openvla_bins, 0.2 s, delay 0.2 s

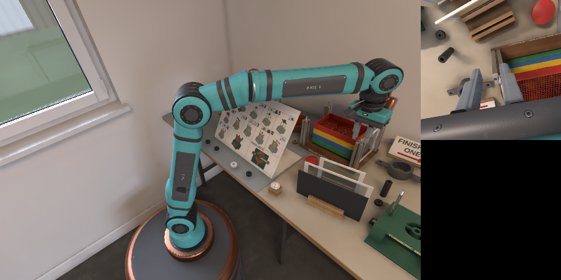R 520 -9 795, 16 78 61, -58 -43 69, 26. Base. Camera 754, -15 -78 -60

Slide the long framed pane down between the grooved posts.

114 139 121 139 178 167 60 128 128 128
